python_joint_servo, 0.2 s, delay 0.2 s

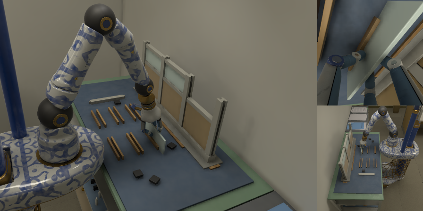R joints -7 23 0 130 -8 11 14, 473 43 58, 28 0 -96, 96 0 28, 6, tips 0 -18 147, 6 4 148, -7 4 148. Torso joints 584. Base. Camera -46 -853 818, 43 74 -51, 89 -46 9
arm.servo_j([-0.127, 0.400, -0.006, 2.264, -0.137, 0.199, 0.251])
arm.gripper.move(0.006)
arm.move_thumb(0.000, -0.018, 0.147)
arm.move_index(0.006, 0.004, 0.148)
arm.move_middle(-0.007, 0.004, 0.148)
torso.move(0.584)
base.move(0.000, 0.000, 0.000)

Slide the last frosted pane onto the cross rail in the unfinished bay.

arm.servo_j([-0.128, 0.402, -0.007, 2.264, -0.137, 0.196, 0.251])
arm.gripper.move(0.037)
arm.move_thumb(0.000, 0.014, 0.126)
arm.move_index(-0.028, -0.016, 0.110)
arm.move_middle(0.028, -0.016, 0.110)
